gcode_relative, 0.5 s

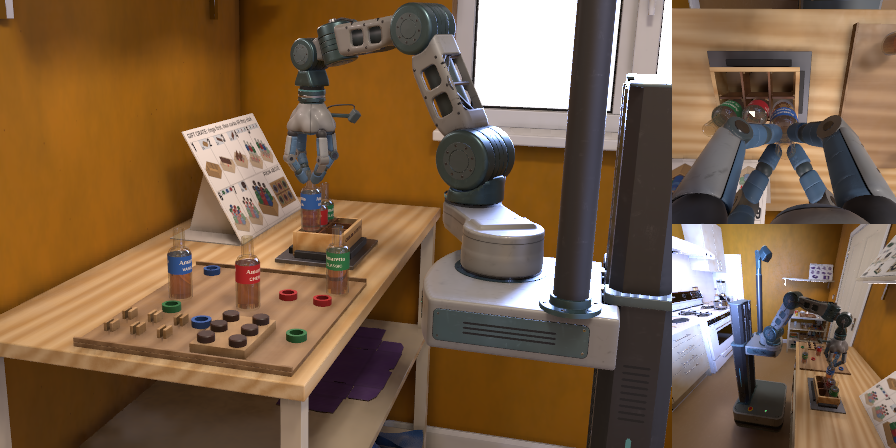R 514 -312 993, 0 0 -100, 69 72 0, 16, tips 0 -16 157, 18 0 157, 0 18 158, -17 0 157. Base. Camera -69 1365 1331, 29 -93 -25, -95 -30 1

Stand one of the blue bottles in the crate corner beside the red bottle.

G91 G1 X0.0 Y0.4 Z-12.4 A0.0 B0.0 C0.0 S0.8
M100 (index) -0.3 1.0 -1.1
M100 (middle) 1.0 -0.1 0.9
M100 (ring) 0.2 1.0 0.8
